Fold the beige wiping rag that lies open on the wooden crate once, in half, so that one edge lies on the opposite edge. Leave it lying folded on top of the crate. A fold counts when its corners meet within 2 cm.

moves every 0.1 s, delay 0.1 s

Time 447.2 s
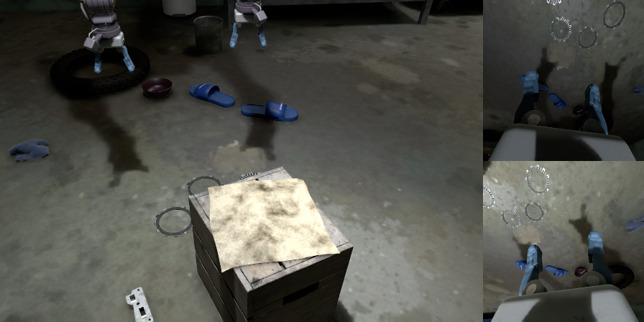C539 R414615488500600500400500491072e389514521 L505607511500600500400500491072e497491518

hold
B500501498
B498503492
B497505484
B495508476
B494511468
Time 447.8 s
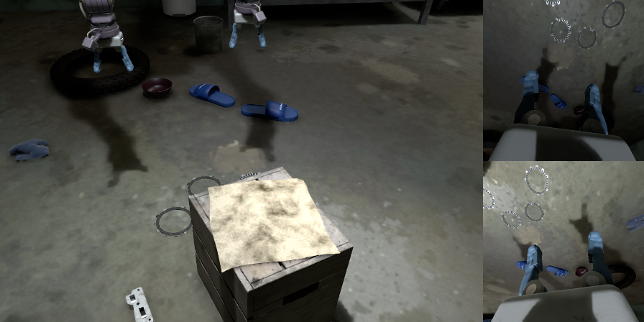C539 R413615489500600500400500493072e388514523 L504607510500600500400500493072e496491517

B493514461
B492516454
B490518448
B489520442
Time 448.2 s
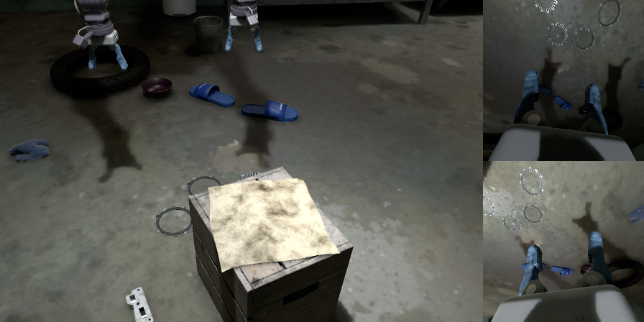C539 R408615493500600500400500505072e388514529 L501607503500600500400500505072e494491511

B489522436
B488524431
B487525427
B487527424
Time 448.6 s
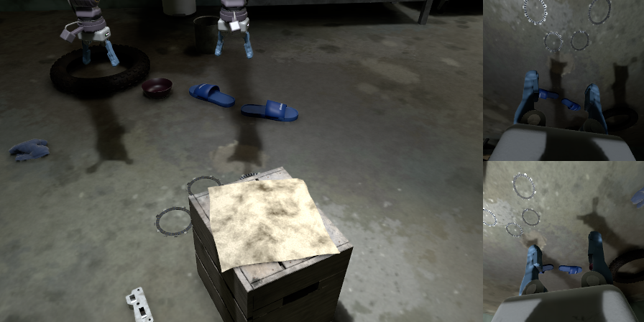C539 R400615501500600500403500524072e388514541 L494607493500600500403500524072e489491502

B487528422
B486528420
B486528418
B486529418
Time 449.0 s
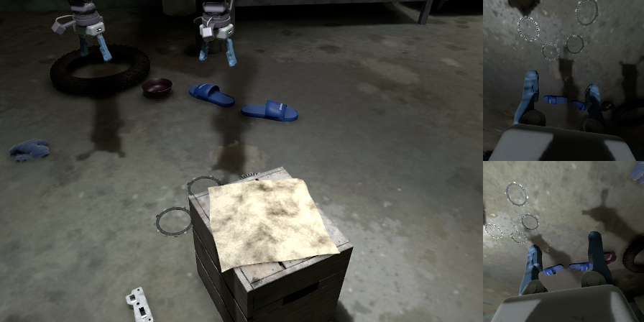C539 R394615512500600500411500547072e391514554 L483607482500600500411500546072e480491492

B486529419
B486528420
B487527422
B487526424
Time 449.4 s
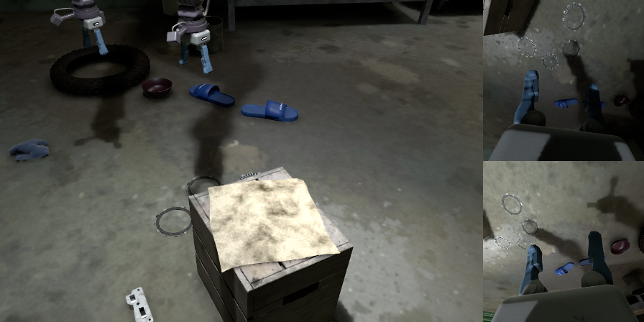C539 R390615526500600500426500567072e397514567 L469607475500600500426500567072e468491485

B488525428
B488523433
B489522438
B490520443
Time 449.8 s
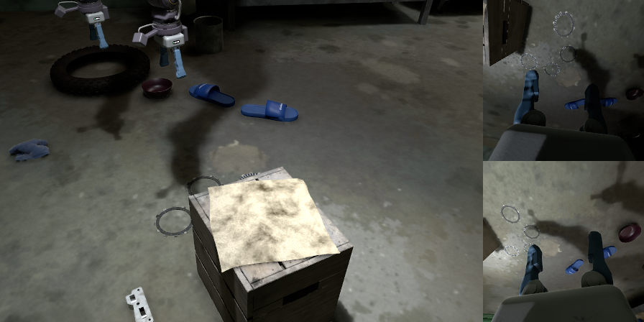C539 R389615538500600500443500582072e406514577 L455607471500600500442500582072e456491481

B491518449
B492515456
B493512463
B494510470
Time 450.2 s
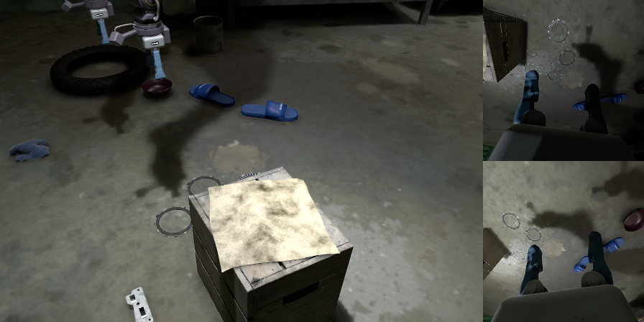C539 R391615547500600500456500590072e413514582 L445607470500600500456500590072e448491480

B496508478
B497504486
B498501493
hold
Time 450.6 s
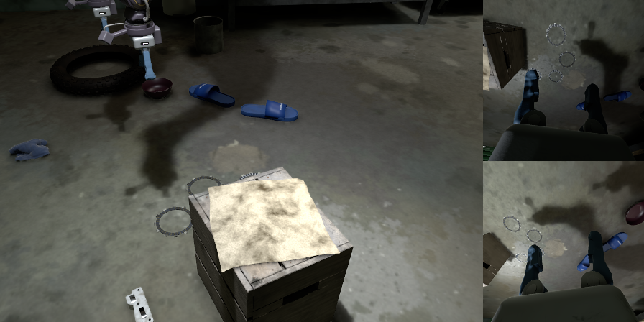C539 R392615550500600500463500593072e417514585 L440607470500600500463500593072e444491480

hold
hold
hold
hold
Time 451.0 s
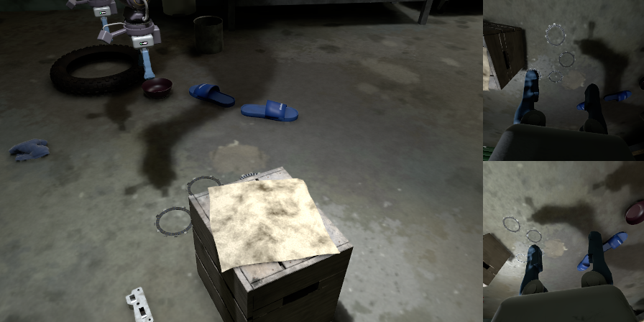C539 R392615551500600500463500593072e417514585 L440607471500600500463500593072e444491480

R499499500 L509500496499496501500
R497498499500500501500 L518500490498491501500
R493495497499500502500 L530500483497485502500
R490493495499500502500 L537500479496481502500
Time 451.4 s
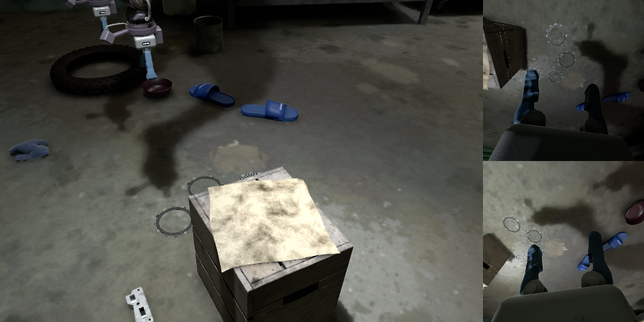C539 R391614551500600500463500593072e417514585 L442607470499600499460501591072e445491479

R486490494499500503500 L542500476495478503500
R482488493499500503500 L545500475494476503500
R479485491498500504500 L546500474494476503500
R477483490498500505500 L547500474494476503500
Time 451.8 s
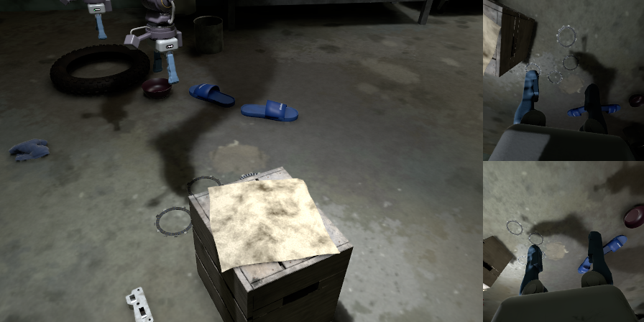C539 R387611549497600499463500593072e415512584 L455607462497600493439504579072e453491472

R475481490498500506500 L547500473494476504500
R474480489498500506500 L547499473495476504500
R474479489497500506500 L548499473495476503500
R474478489497500506500 L547499473494476503500
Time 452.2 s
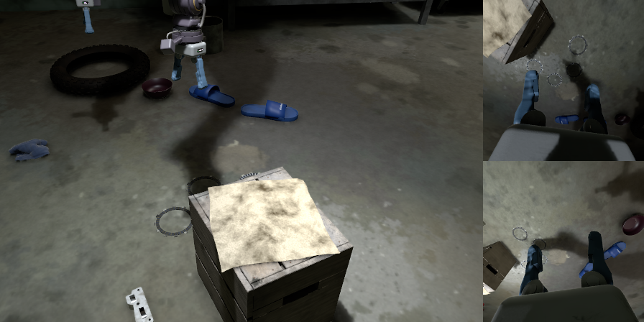C539 R379605546491600497463500593072e413509583 L470607453496599486419505559072e463492466

R474478490498500506500 L547500474494475503500
R475479491498500506500 L547500474494475504500
R478480491498500505500 L548500474494476503500
R481481492498500505500 L548499474494476503500
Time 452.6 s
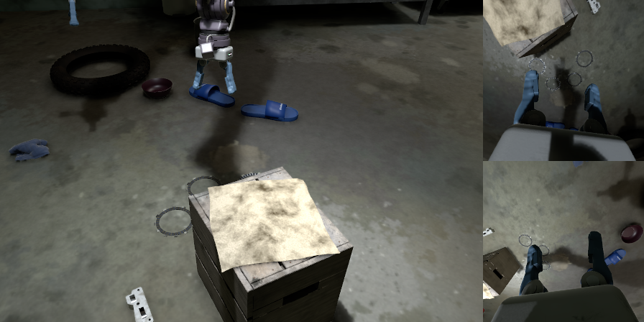C539 R370598543484599494463500593072e411506583 L486607444497598479406505533072e475494462

R484484493498500504500 L546499475495477503500
R486486495499500504500 L544499475495477503500
R490490496 L539499478495480503500
R493493498 L533499482496484502500
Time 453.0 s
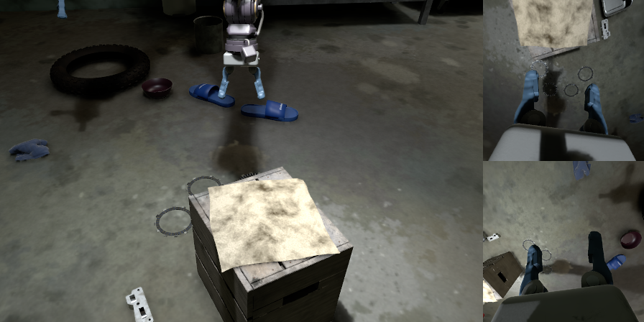C539 R365593540479597492463500593072e410503582 L501607435501596473400502506072e486496461

R497497499499500501500 L521499489497490501500
hold
R499500500 L503500498
hold
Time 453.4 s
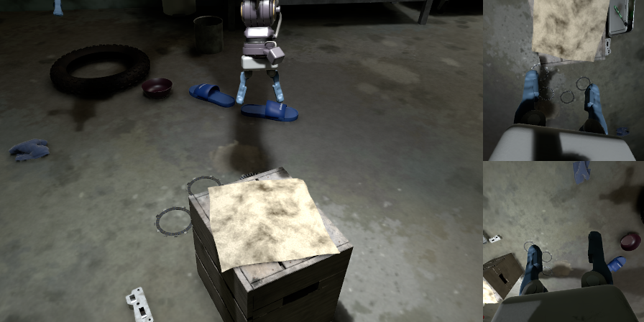C539 R363591540478597491463500593072e409502582 L510606431503595469400500492072e491498461

hold
hold
hold
R500501500
R500503500e501504500
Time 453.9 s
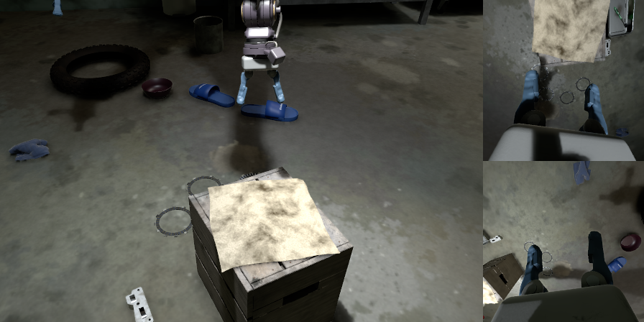C539 R363591540477597491463500593072e409502582 L510607430503595469400500491072e491498462

R500505500e501506500
R500506500e500507500 Le504498497
R500508500e500508500 L500499500e504497496
R500510500e500510500 Le504497496
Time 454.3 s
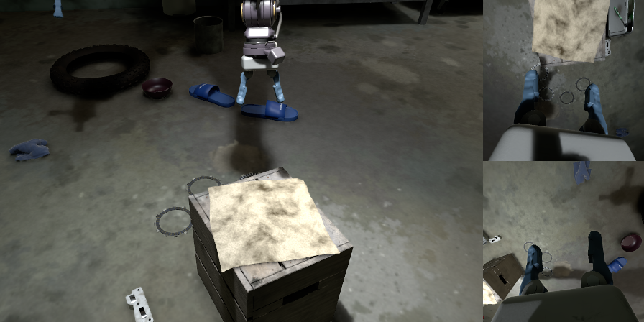C539 R363593540477597491463500593072e410503582 L510607430503595469400500491072e491497461

R500511500e500512499 Le504497496
R500513500e500513499 Le505498496
R500515500e500515499 Le506498496
R500517500e500516499 Le507497496
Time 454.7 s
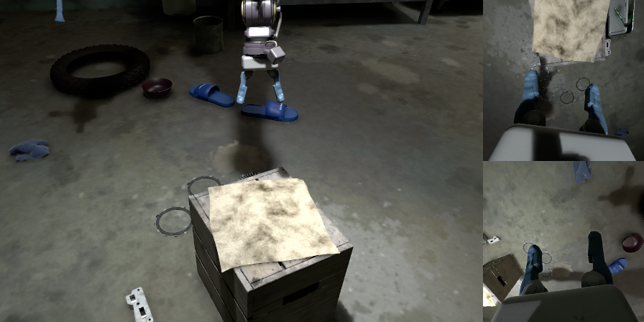C539 R363596540477597491463500593072e410507582 L510606430503595469400501491072e492496460

R500518500e500518499 Le507498496
R500519500e500519499 L500500500e506498497
R500520500e500521500 Le503499497
R500522500e500522499 Le499500498
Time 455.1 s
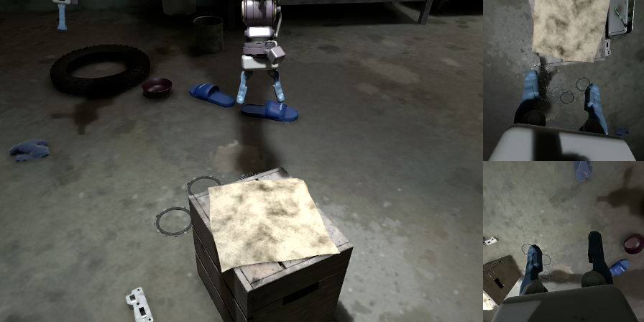C539 R363603540477597491463500593072e410513582 L510606430503595469400501491072e494495458

R500524500e500524500 L500501501e494502498
R500525500e500525500 L500500500e490503499
R500526499e501527500 L500500500e487504499
R500526499e501528500 Le485505500
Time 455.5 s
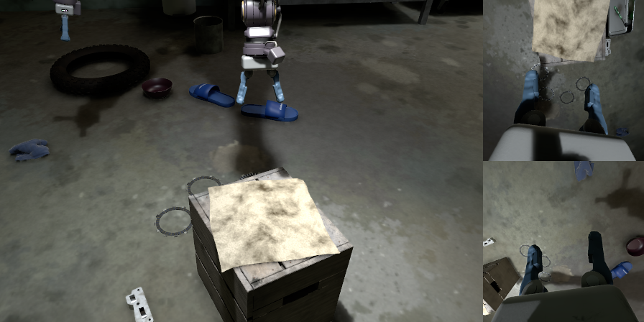C539 R363611540477597491463500593072e410521582 L510606431503595469400500491072e493496458

R500527500e501529500 Le484506501
R500528500e501530500 Le483507502
R499529500e501530500 Le483508503
R500530500e502531500 Le484509503
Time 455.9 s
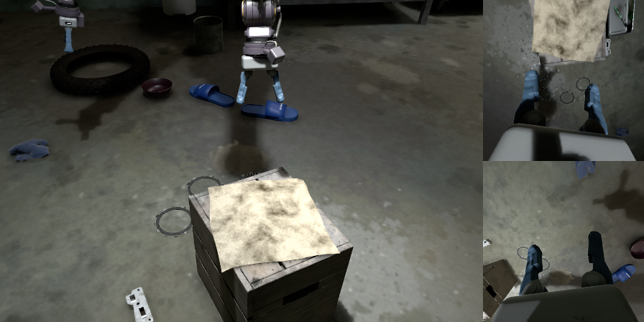C539 R363620540477597491463500593072e410531582 L510606431503595469400500491072e488498458

R500530500e504533501 Le485508504
R500530500e506537502 Le487508504
R500529500e504533501 Le488509505
R500528500e502530500 Le488509506
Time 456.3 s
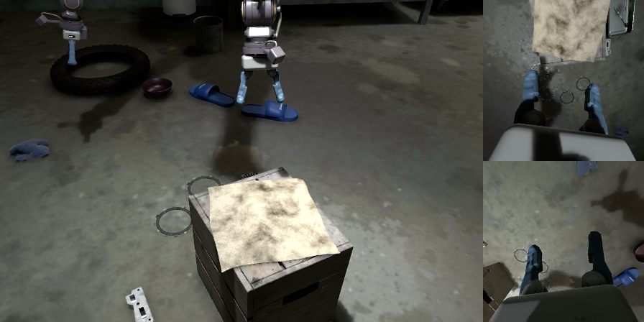C539 R363630540478597491463500593072e411542583 L510606431503595469400500491072e483500459

R500528500e501529500 L500500499e488510506
R500527500e500527500 Le489510507
R500527500e500527500 Le490510507
R500527499e500526500 Le490510507
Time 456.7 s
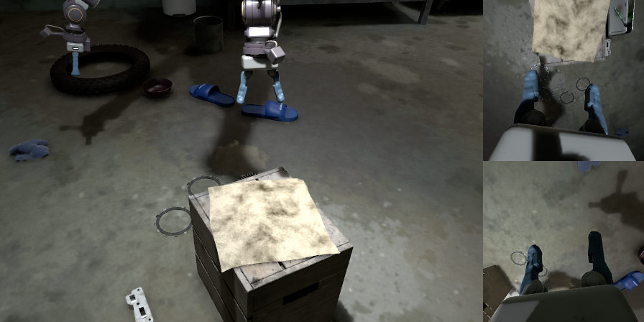C539 R363639540477597491463500593072e412552583 L510606431503595469400500491072e479503461

R500526499e500526500 Le491510508
R500526500e500527500 Le491510508
R500526500e500526500 Le492511509
R500527500e500527500 Le493511509
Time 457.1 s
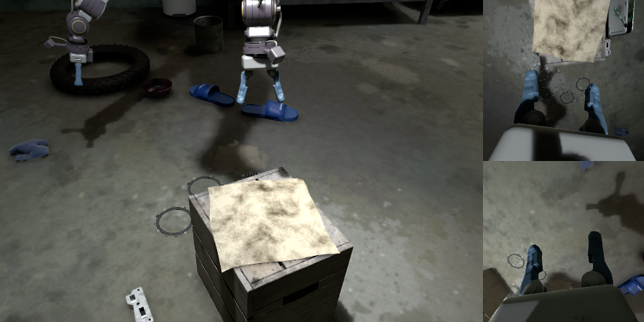C539 R363648540477597491463500593072e412560583 L510606431503595469400501491072e476506464

R500527500e499526500 Le493511509
R500526500e500526500 Le494511509
R500525500e500526500 Le494511509
R500525500e499524500 Le495512509
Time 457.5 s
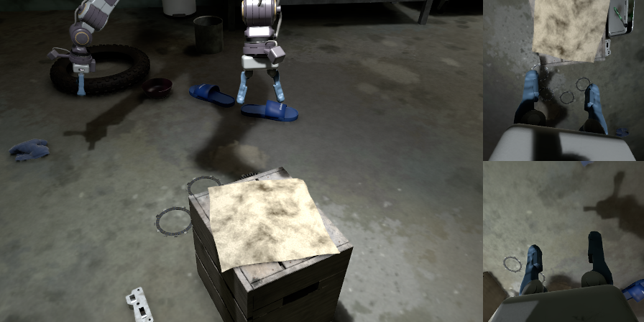C539 R363657540477597491463500593072e412569583 L510606431503595469400500491072e474510467

R500524500e497521499 Le495512510
R499522500e494516498 Le495513510
R499521500e493513498 Le496513511
R500519500e495514498 Le496512510
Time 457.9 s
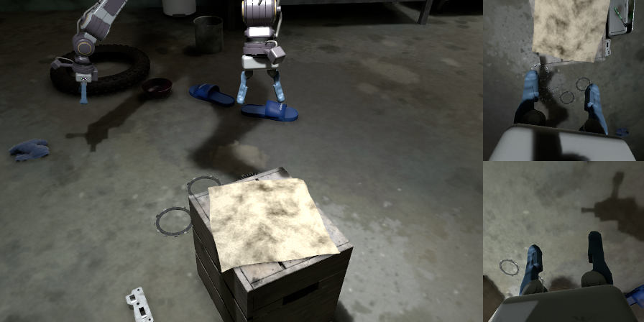C539 R363665540477597491463500593072e411577582 L510606431503595469400500491072e472514470

R500518500e497515499 Le498510508
R500516500e499515500 Le498509507
R501515500e500515500 Le499508506
R501513500e500514500 Le499508505
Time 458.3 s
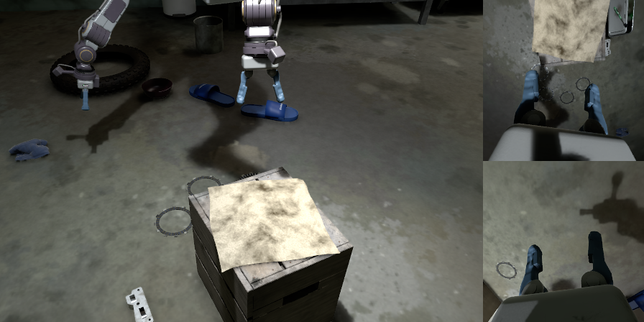C539 R363671540477597491463500593072e409581582 L510606431503595469400500491072e471517474

R500512500e500512500 L500501500
R500510500e500510500
R500508500e500508500
R500506500e501507500
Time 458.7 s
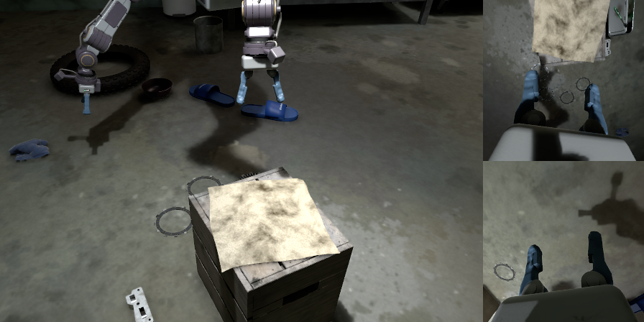C539 R363674540477597491463500593072e409585582 L510606431503595469400500491072e470519475

R500504500e500504500
Re500502500
hold
hold
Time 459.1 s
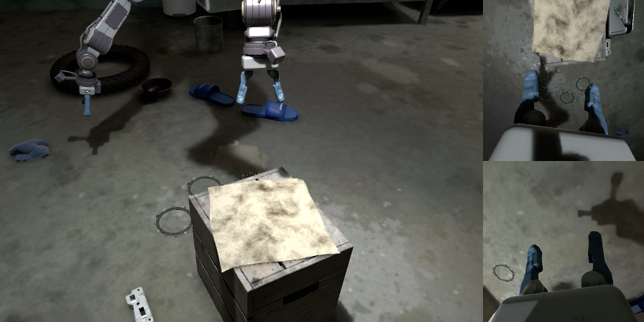C539 R363676540477597491463500593072e409587582 L510606431503595469400500491072e470520476

L501511491
L502522483
L502535473
L503543466
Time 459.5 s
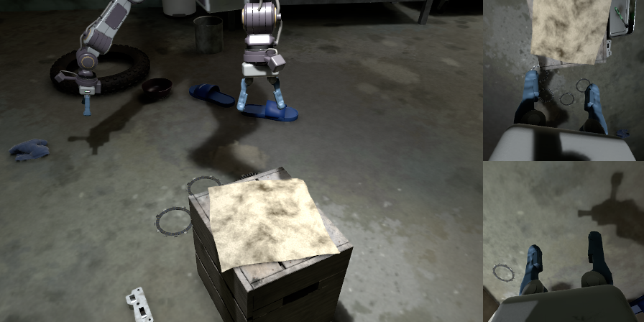C539 R363676540477597491463500593072e409587582 L510611427503595469400501491072e471522474

L503550461
L504553459
L504554458499500501500
L503555458
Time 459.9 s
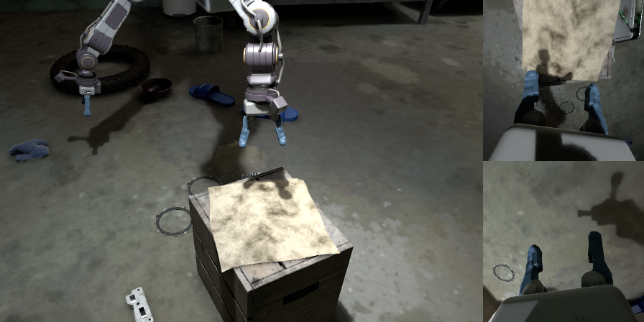C539 R363676540477597491463500593072e409587582 L511627414503595470400501492072e478533465

L503554459
L503551461
L503545467
L504537474
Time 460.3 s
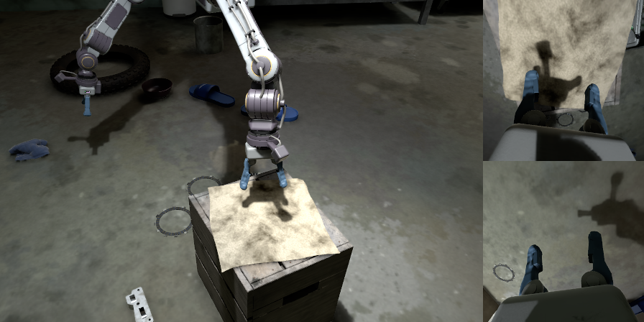C539 R363676540477597491463500593072e409587582 L512645401502595470400500492072e489550459

L504529484
L504521491
L502516496
L501512498
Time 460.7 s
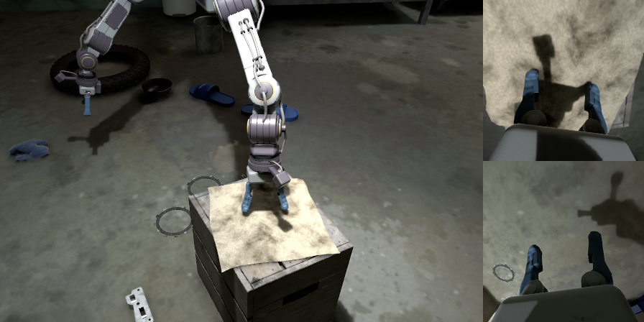C539 R363676540477597491463500593072e409587582 L513655396502595470400500492072e497563458

hold
hold
hold
L500504501
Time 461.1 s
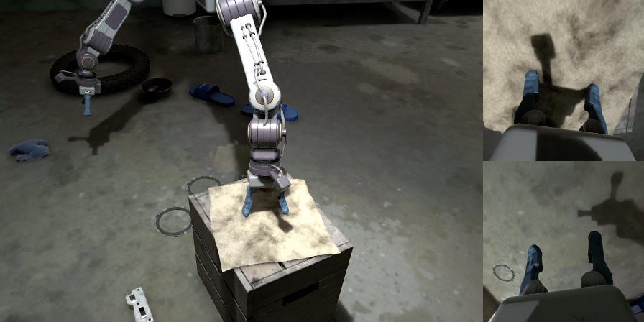C539 R363676539477597491463500593072e410587582 L513657395502595469400500492072e498566458

hold
hold
hold
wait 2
L501503505500494500500
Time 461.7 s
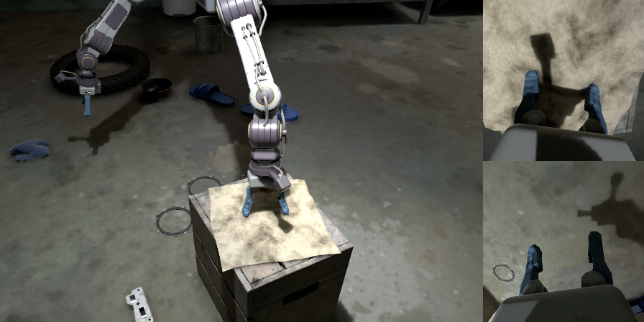C539 R363676539477597491463500593072e410587582 L513657395502595469400500492072e498566458

L502503508500489500500
L503503513500483500500
L504503516500480500500
L505503517501480500500
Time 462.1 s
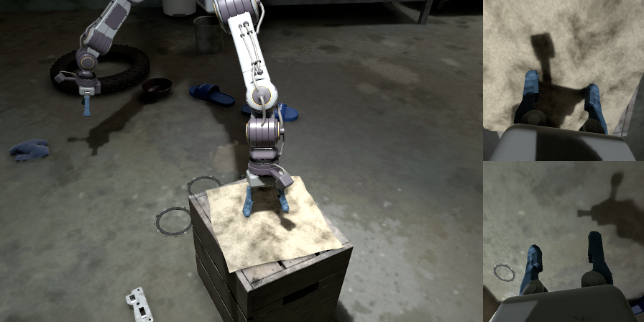C539 R363676539477597491463500593072e409587582 L513657396506595469402500479072e497564458

L504503516501482500500
L503503512501488501500
hold
hold
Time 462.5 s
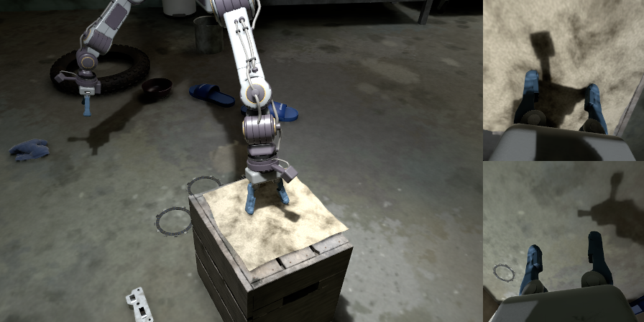C539 R363676539477597491463500593072e409587582 L514657400512595471407500462072e495561458

hold
L500503504500499500500
hold
hold
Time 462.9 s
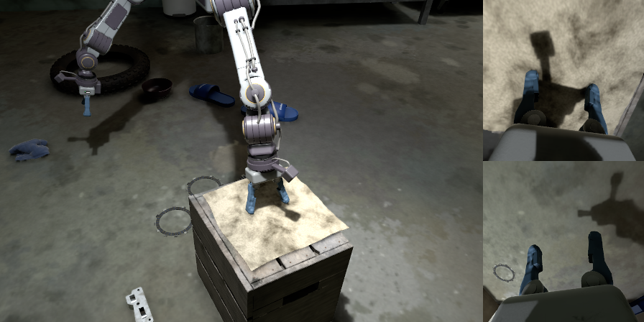C539 R363676539477597491463500593072e409587582 L515657400512595471408500461072e495561458

hold
L502497504500500502500
L505490505499499503500
L513484506498499505500
L523481506496499508500
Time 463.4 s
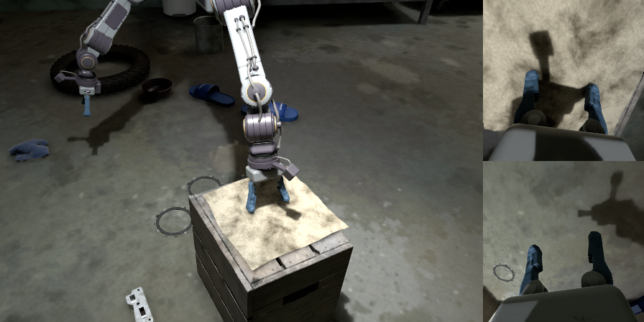C539 R363676540477597491463500593072e409587582 L515656401511595471408499461072e495559458

L535482508494498513500
L544486511491498517500
L549490515490498519500
R501501502 L550493517489498521500
